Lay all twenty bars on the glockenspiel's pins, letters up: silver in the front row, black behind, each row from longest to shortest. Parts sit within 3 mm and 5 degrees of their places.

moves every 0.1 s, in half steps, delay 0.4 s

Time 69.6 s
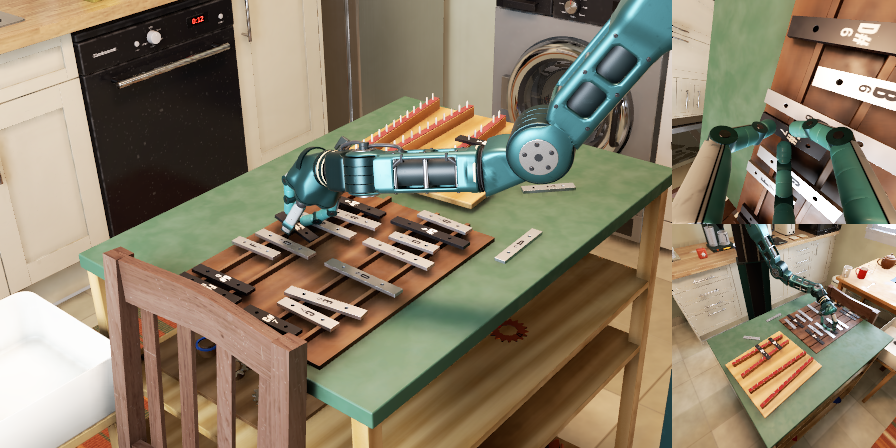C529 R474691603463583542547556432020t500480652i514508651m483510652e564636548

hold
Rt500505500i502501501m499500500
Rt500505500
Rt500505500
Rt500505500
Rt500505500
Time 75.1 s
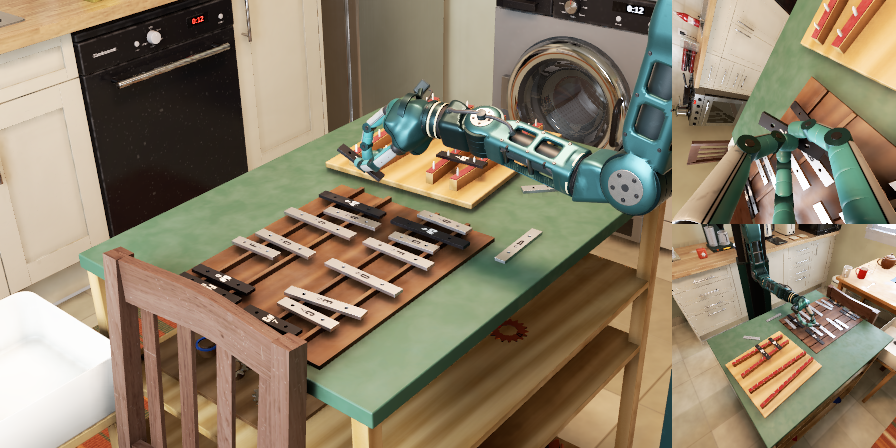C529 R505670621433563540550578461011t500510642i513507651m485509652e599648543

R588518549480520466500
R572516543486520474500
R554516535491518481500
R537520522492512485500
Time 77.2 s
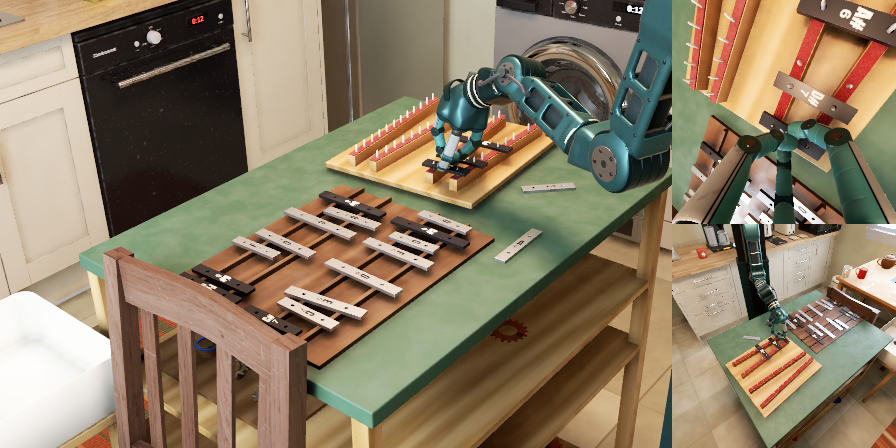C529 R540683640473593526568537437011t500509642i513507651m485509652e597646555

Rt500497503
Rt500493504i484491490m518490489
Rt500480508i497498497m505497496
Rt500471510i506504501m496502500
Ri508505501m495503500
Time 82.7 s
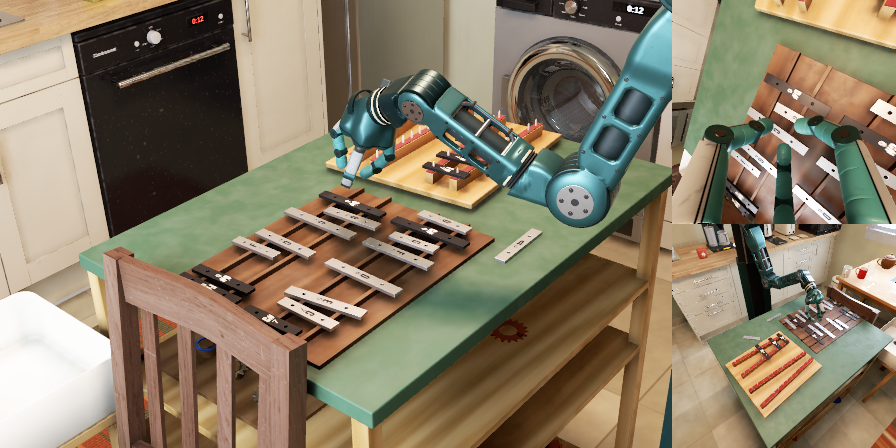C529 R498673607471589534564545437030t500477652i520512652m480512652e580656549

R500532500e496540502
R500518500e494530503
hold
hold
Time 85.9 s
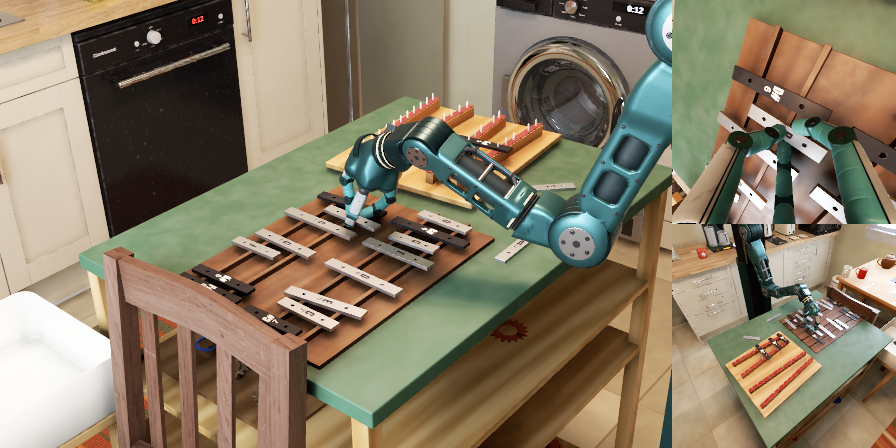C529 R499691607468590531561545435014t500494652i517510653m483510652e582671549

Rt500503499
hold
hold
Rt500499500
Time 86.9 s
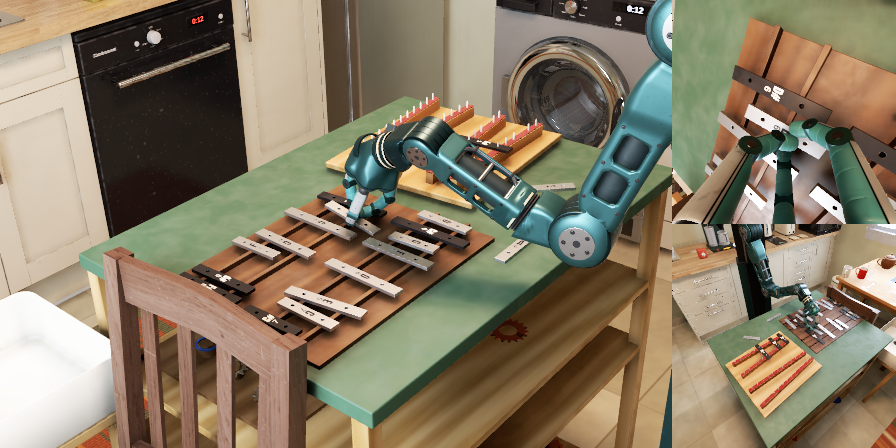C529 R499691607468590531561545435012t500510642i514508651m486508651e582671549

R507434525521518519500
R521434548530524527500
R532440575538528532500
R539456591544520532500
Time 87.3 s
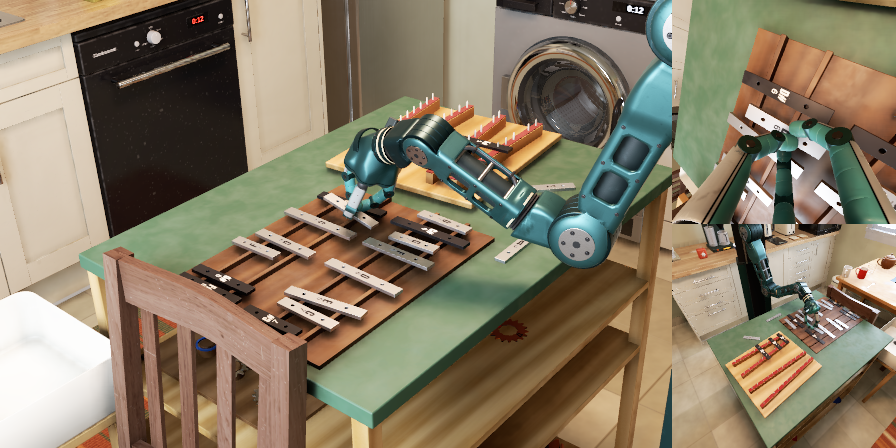C529 R498687608466587537558550435011t500510642i514508651m486508651e582671548

R540470598544510529500i476486484m523487484
R536486589539498522500
R527494575530488514500
R519498560520482507500
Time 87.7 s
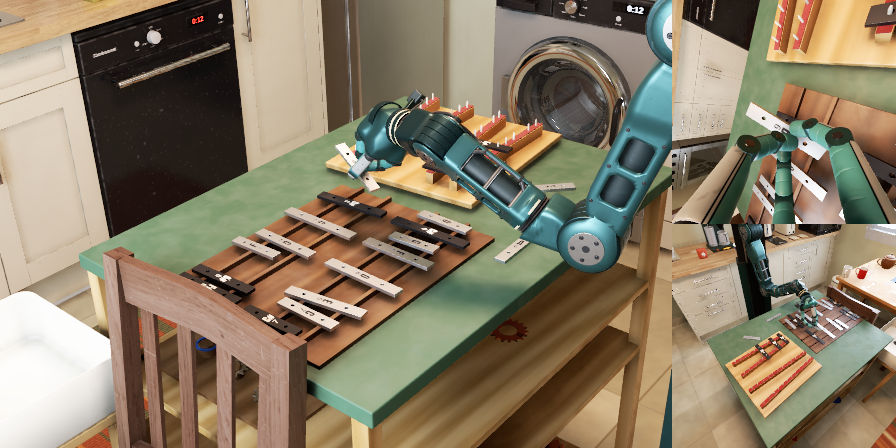C529 R503672621459567562534574442011t500510642i514508652m486508652e585672547

R514498550513482506500
R511500542509480502500
R509498541504478498500
R511496542500480497500
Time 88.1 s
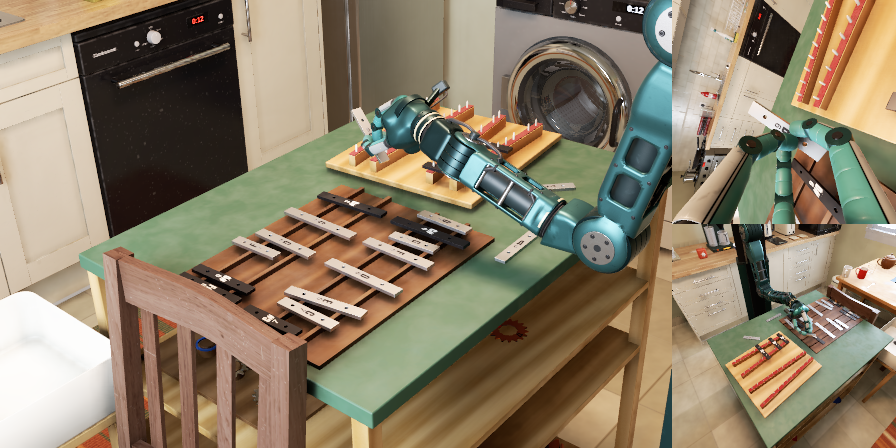C529 R509669640448543574524590464011t500509642i514508652m487508651e592674548

R512498546498480493500
R517502559492478485500
R522502571485476478500
R531510588474482466500
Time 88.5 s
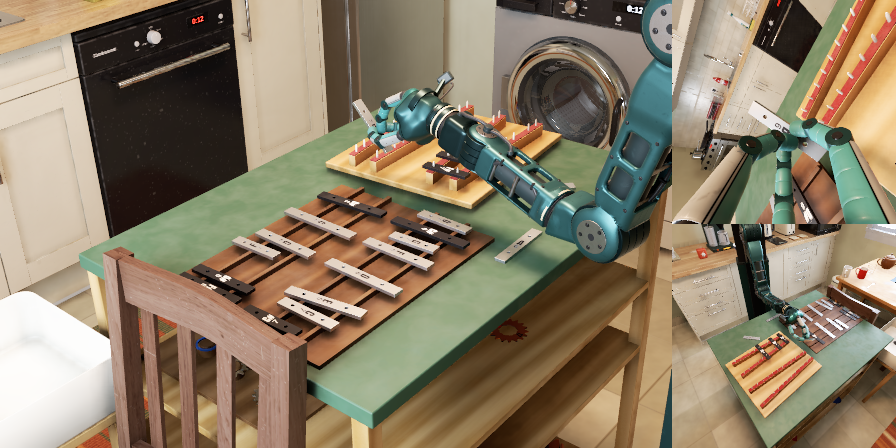C529 R511669649437539567528592472011t500510642i514508652m487508651e593673553

R539516597464490457500
R540520596458502457500
R537522584463512461500
R528520568471518469500
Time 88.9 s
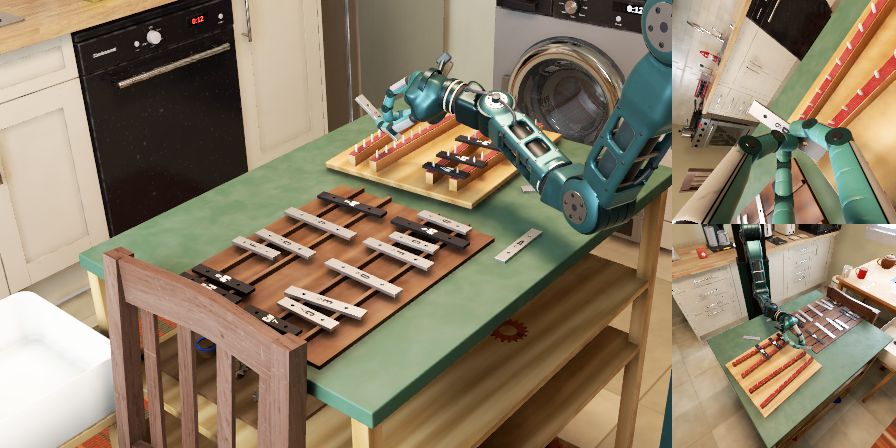C529 R514669660433549555541587472011t500510642i514508652m487508651e591669566

R518516551479520476500
R512518532486516482500
R505518518492512488500
R502512507
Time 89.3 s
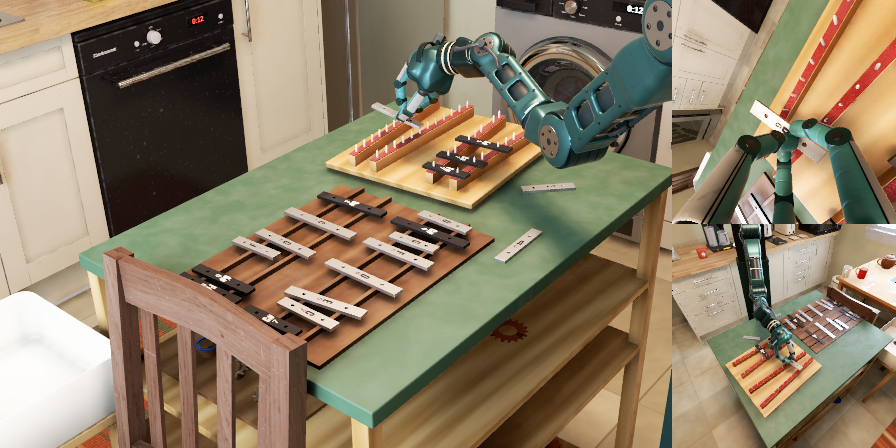C529 R523675680452580536564560452011t500510642i514508652m487508651e586653590

hold
R501502499
hold
R500500500
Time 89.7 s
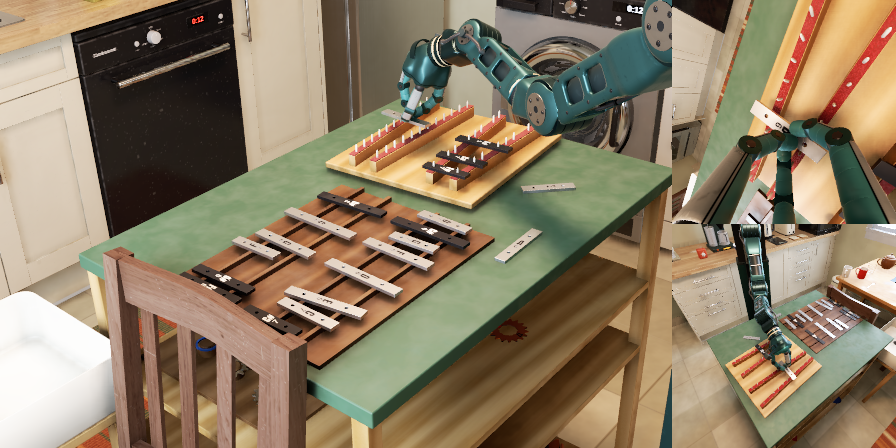C529 R527679688468590530564544437011t500509642i514508652m487508651e581642598

hold
R500500500501498499500
R501498499503488494500
R500496497504478490500
R500498500504482493500
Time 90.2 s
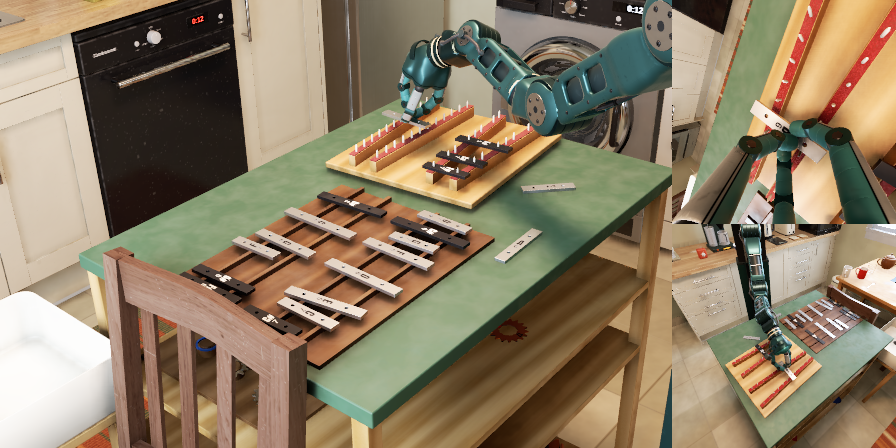C529 R527680688469590531564544437011t500510642i514508652m487508651e581642598

R500502500
R501508499
R501508499
R500510500
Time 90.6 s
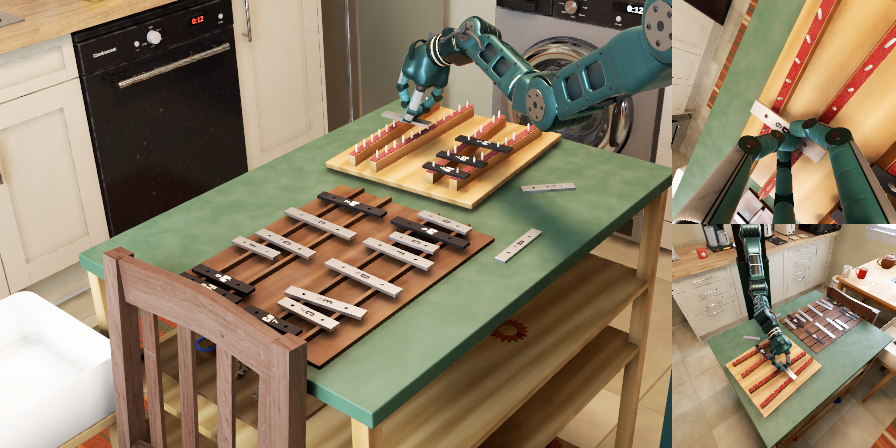C529 R527679688470591530572542445011t500510642i514508652m487508651e581641600

R500512500
R500514500
R500516500
hold
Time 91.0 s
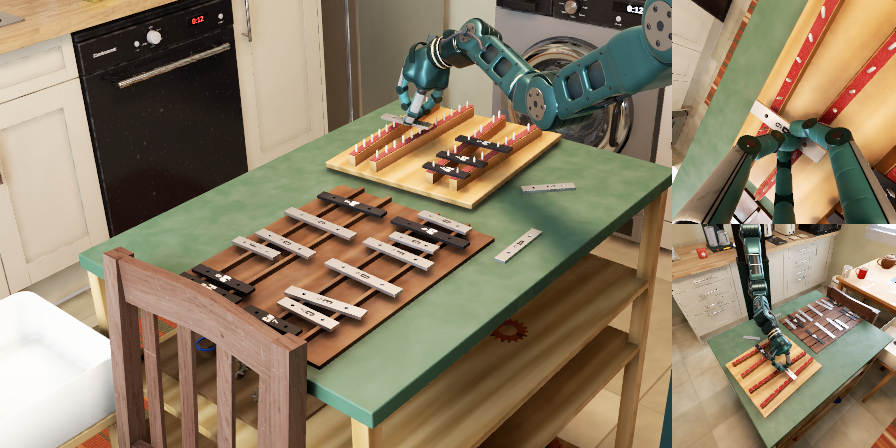C529 R527681688470591530573542446011t500510642i514508652m487508651e582641600

hold
R500500500
hold
hold
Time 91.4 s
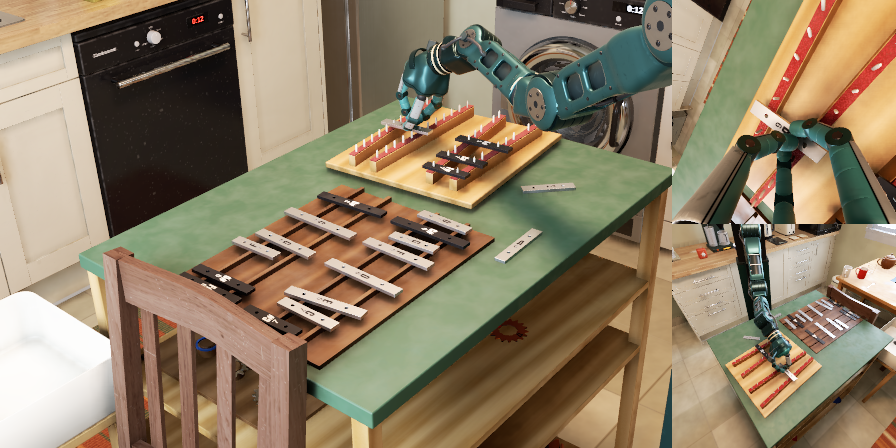C529 R527684688470591530573542446011t500510642i514508652m487508651e582641600

Rt500493503i483490489m516491490
Rt500480508i495497496m504498497
Rt500470510i505503500m494503501
Rt500475507i506504500m493504501
Rt500484503i508504501m492504501
Rt500494500i504502501m496502501
hold
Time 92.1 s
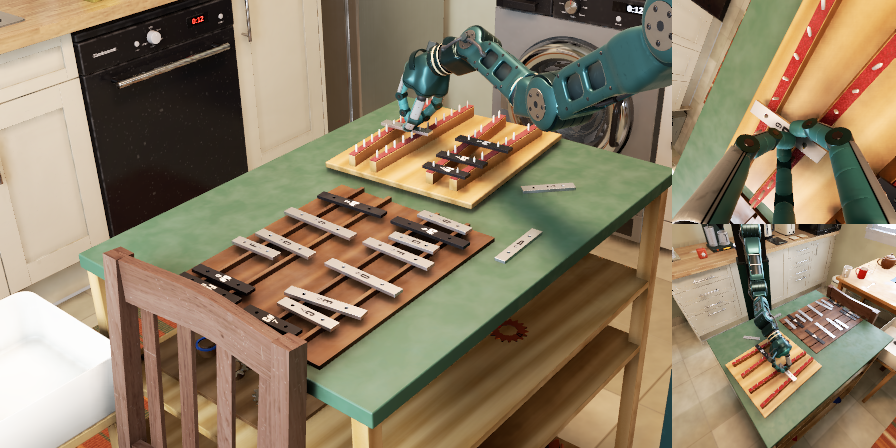C529 R527684688470591530573542446007t500503645i514508652m486508652e582641600

R500498500
R494486497505500507500
R487472491511498515500
R480470468517494526500
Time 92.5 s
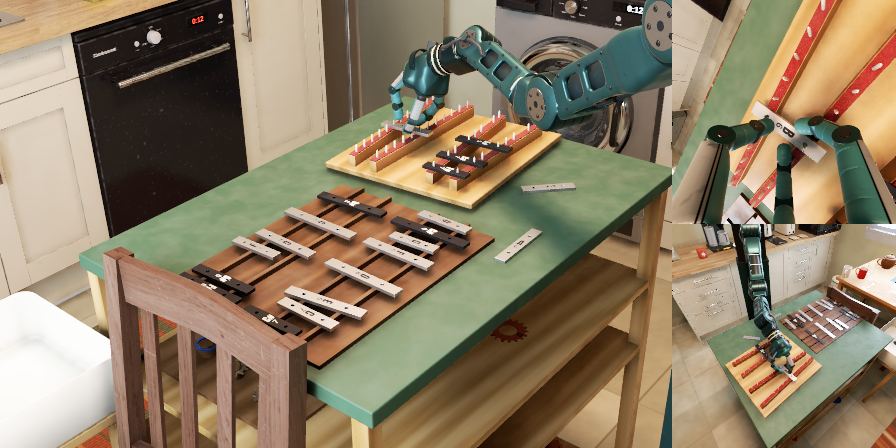C529 R527684688470591530573542446030t500477653i521512652m480512652e582641600

R473472443522490533500
R469480412523490537500
R465488390525492538500
R464496376522494536500
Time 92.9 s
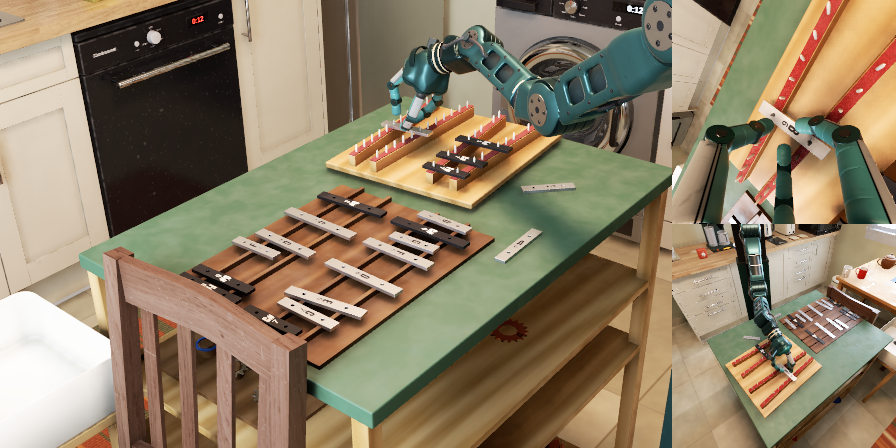C529 R525681687465588533571548448031t500477652i521512652m479512653e582644598

R465500374519498533500
R467502373516502530500
R467502373514506526500
R465500374511508521500
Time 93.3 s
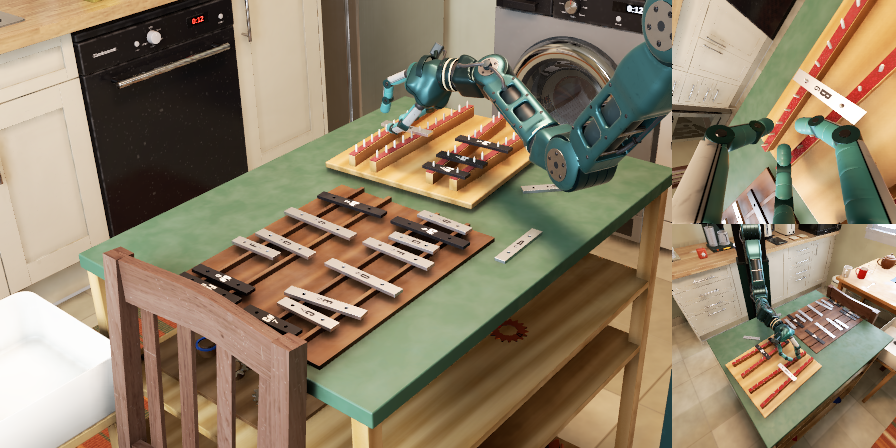C529 R518676670442569543558572463031t500477652i521512652m479512653e588661579

R467500376508510515500
R470500381505512510500
R469500385502512504500
R466498388500512500500
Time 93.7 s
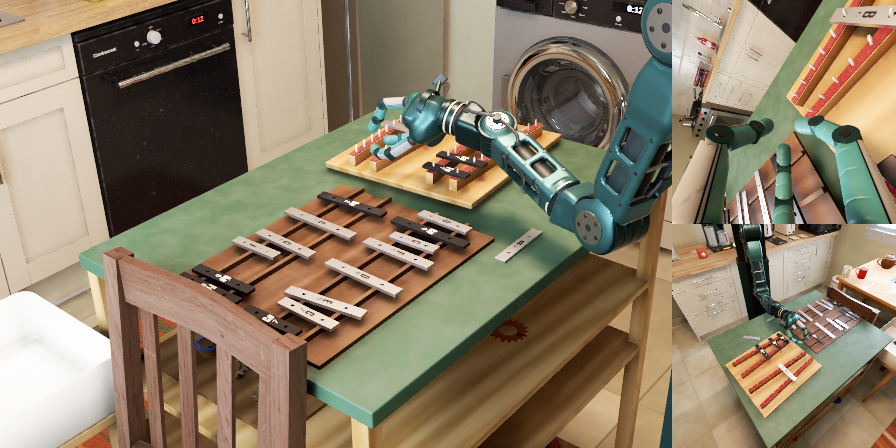C529 R512675647431551551543586472031t500477652i521512652m479512653e594673554

R466498388496510496500
R466502388490508493500
R463502386485506489500
R462500387482502487500
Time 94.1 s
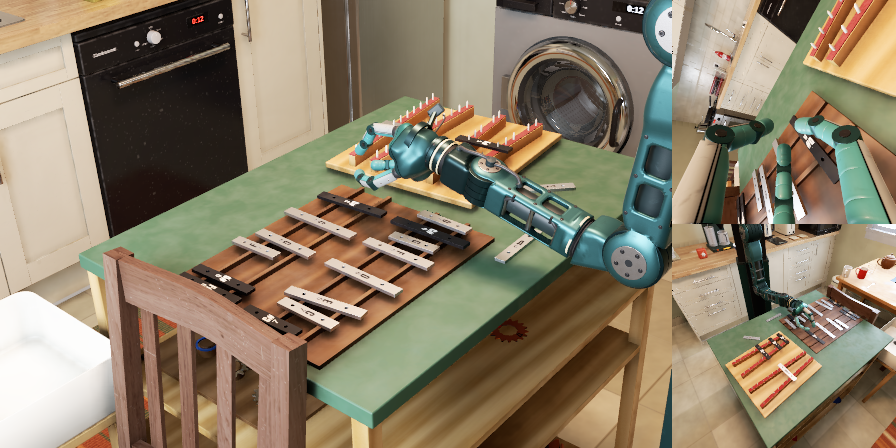C529 R504675618431541560531591473031t500477652i521512652m479512653e602676539

R462502387481500485500
R459500387479498484500
R459498387476496481500
R457498389475496480500
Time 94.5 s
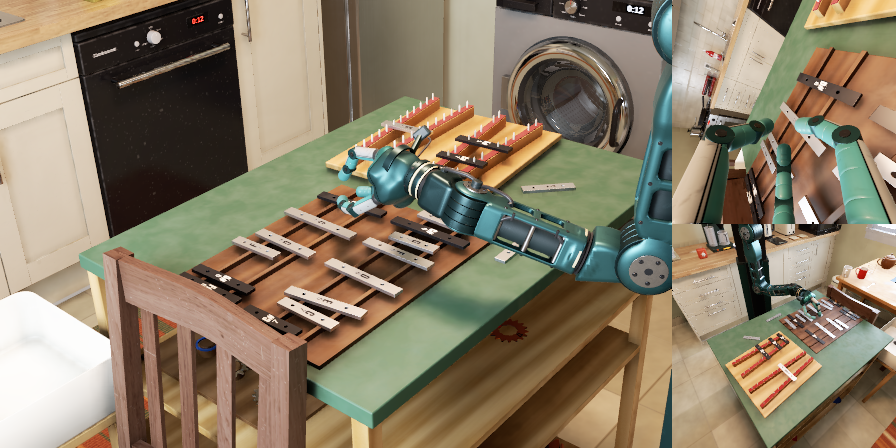C529 R497675593438548562533588465031t500477652i521512652m479512653e601676537

R458502392476494479500
R459508399475492477500
R464516408476492476500
R476528428479494476500
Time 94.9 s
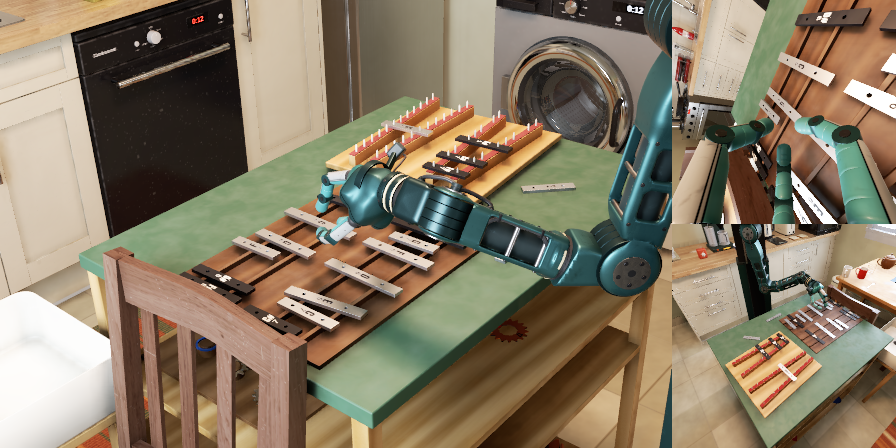C529 R488675568444564553544577453031t500477652i521512652m479512653e590674534

R487536448485496475500
R497536468489498479500
R502530483494500486500
R504516493495500493500
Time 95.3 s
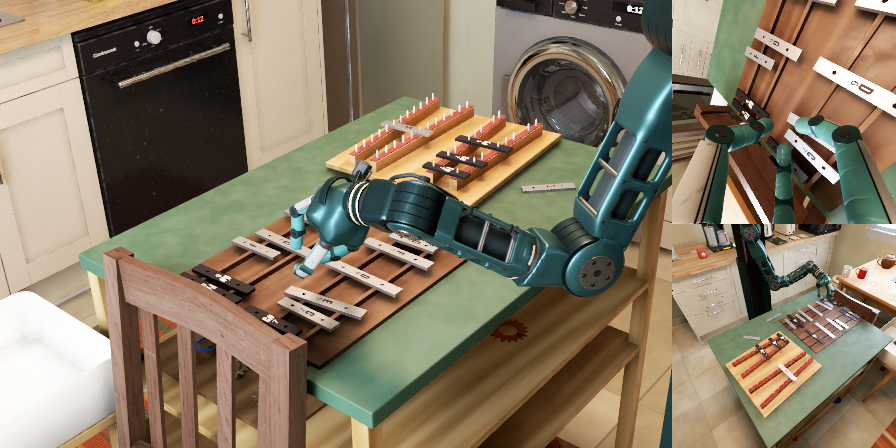C529 R480678546454580538558559444031t500477652i521512652m479512653e575669528

R501504499
R500500500500500500500
hold
R500500500
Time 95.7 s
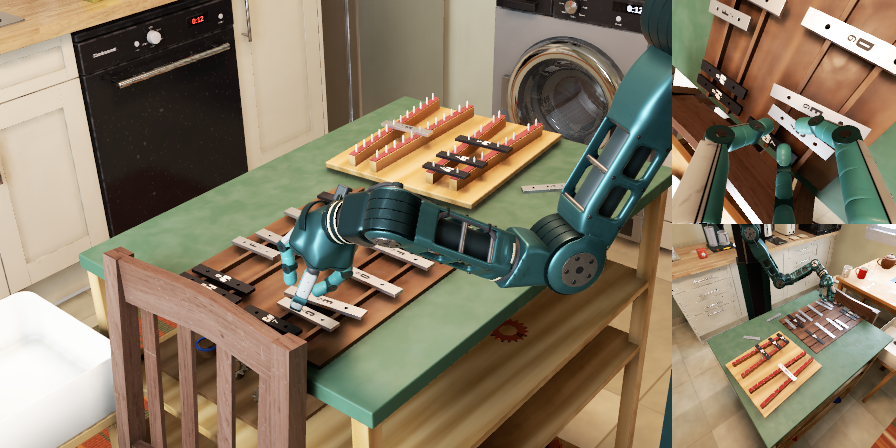C529 R479685537466589530566545440031t500477652i521512652m479512653e569667525

R501502501
R501512501
R501522501
R501524501
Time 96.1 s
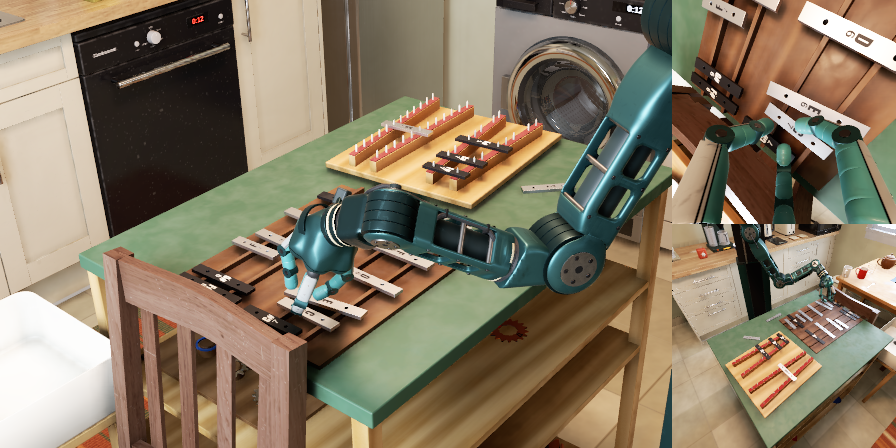C529 R479686537467590529567544440031t500477652i521512652m479512653e569667525

R500518500
R500510500
hold
hold
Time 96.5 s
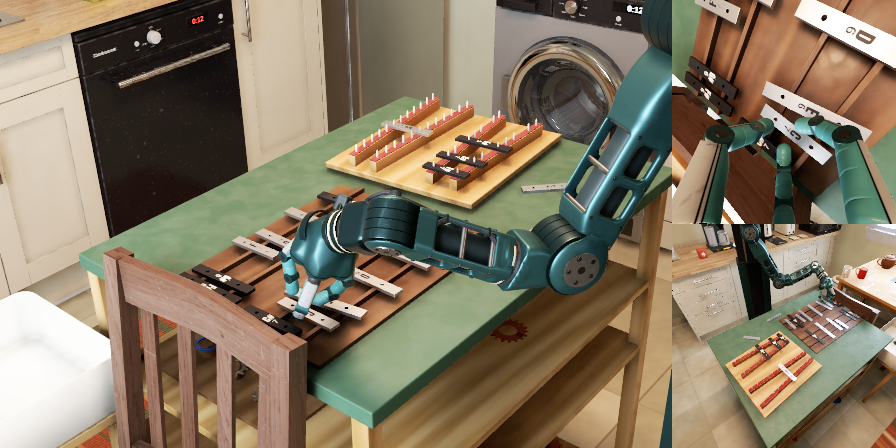C529 R480689537467590529567544440031t500477652i521512652m479512653e570667525

Rt500503500i498499500m503498500
Rt500505500i496498500m505497500
Rt500505500
Rt500505500i496498500m505497500
Rt500505500i496498500m505497500
Rt500505500i496498500m501499499
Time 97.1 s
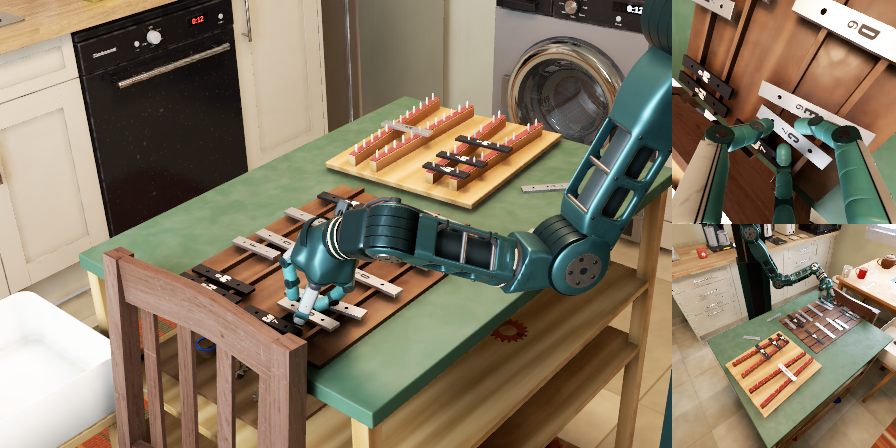C529 R480691537467590529567544440029t500477652i520512652m480512653e571667526

Rt500505500i501500500m500500499
Rt500505500
Rt500505500
Rt500505500
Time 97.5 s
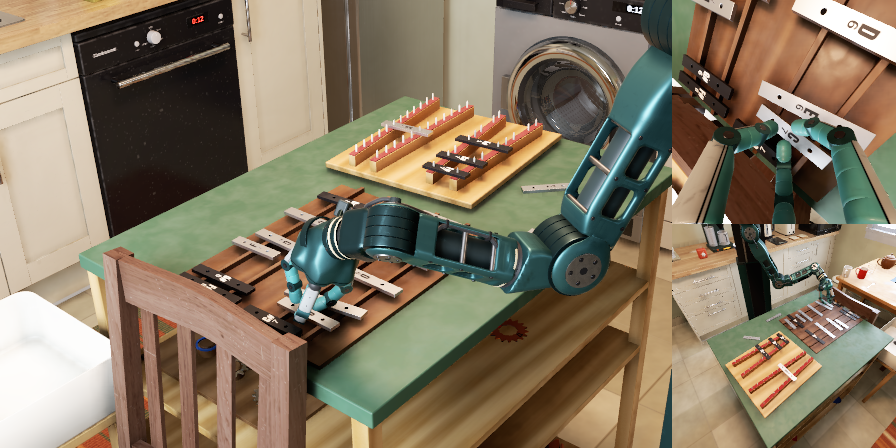C529 R480691537467590529567544440018t500484652i516509653m485509653e571667526

Rt500505500
Rt500502498i496498498m503498498
Rt500503497i492495496m507496496
hold
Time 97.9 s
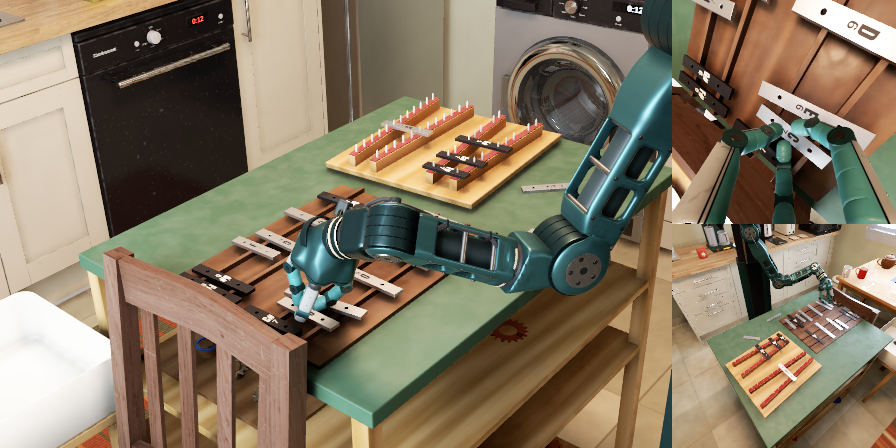C529 R480691537467590529567544440015t500490653i517510653m485509652e571667526

Rt500503498i493496497m507496497
Rt500503499i492495497m508495497
Rt500504499i491495496m509495496
Rt500503499i490494495m510494495
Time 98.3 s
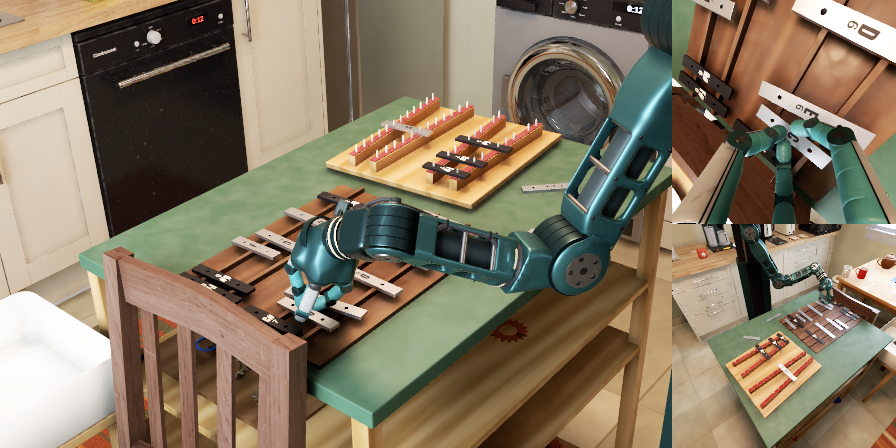C529 R480691537467590529567544440009t500495651i515508651m486508651e571667526

R500502500t500503498i489493494m511493494
Rt500503498i487493493m513493493
Ri486492493m514492493
Rt500503499i485492492m515492492
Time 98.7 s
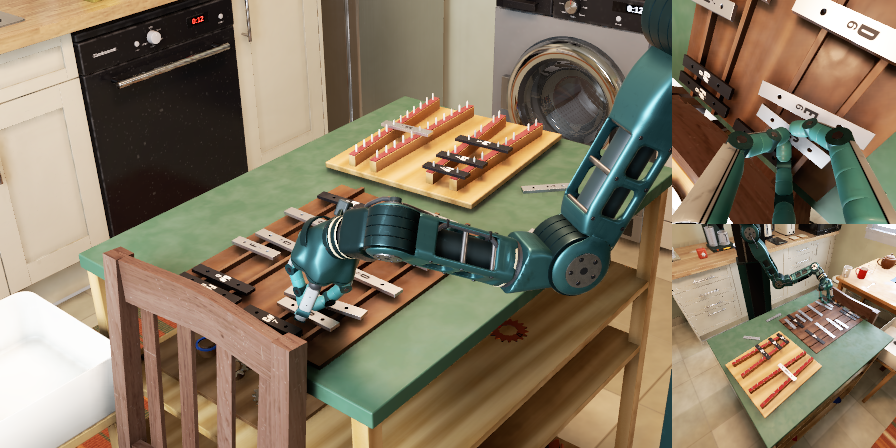C529 R480691537467590529567544440006t500499649i514508652m486508652e571667526

Rt500503498i484491491m516491491
Rt500503498i483490490m517490490
Rt500503498i482490489m518490489
Rt500503498i481489488m519489488
Rt500503498i480489488m520489488
Rt500503498i479488487m521488487
Rt500503498i478488486m522488486
Rt500503498i477487485m522487485
Ri477486484m523486484
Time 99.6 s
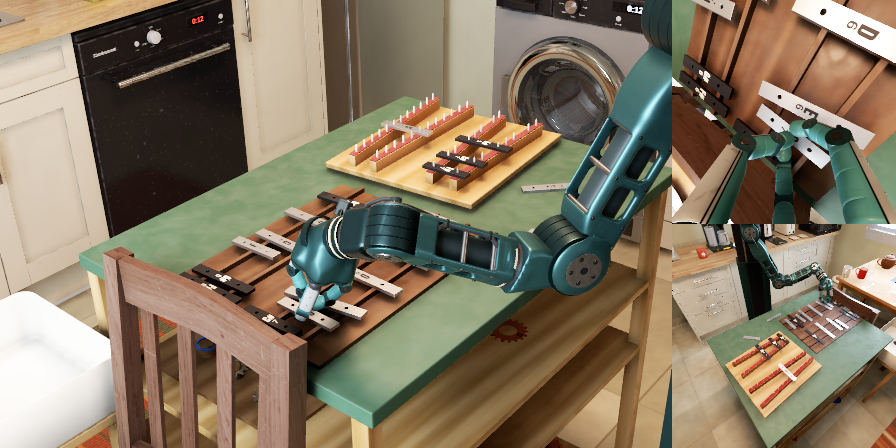C529 R480691537467590529567544440009t500506644i514508652m486508652e571667526

Rt500502499i476486483m524486483
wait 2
R499486504496504504500
R498466509492506509500
R500446524488512516500t500499500
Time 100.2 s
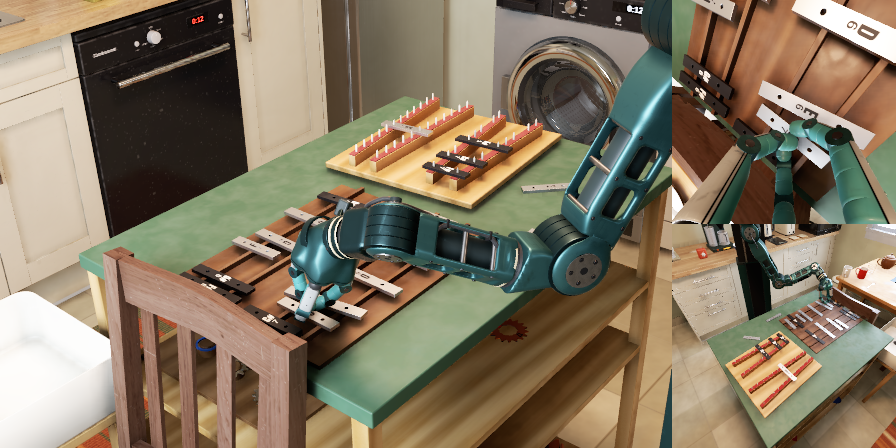C529 R480691537467590529567544440011t500509642i514508652m487508652e571667526

R509436543481518521500
R521440573470530527500
R532452593462538530500
R535470599458544532500
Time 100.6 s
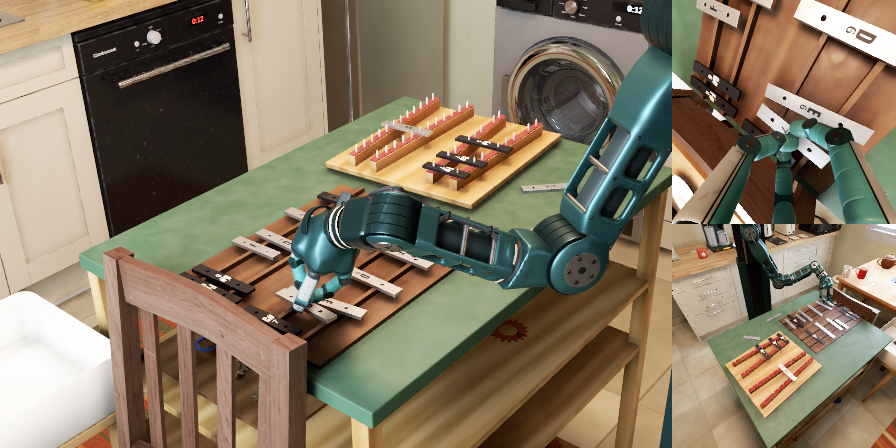C529 R479686538464589527563545436012t500510642i514508652m487508652e571667526

R533484595455546532500
R527490581454544534500
R521492570452542535500
R516492560452542535500
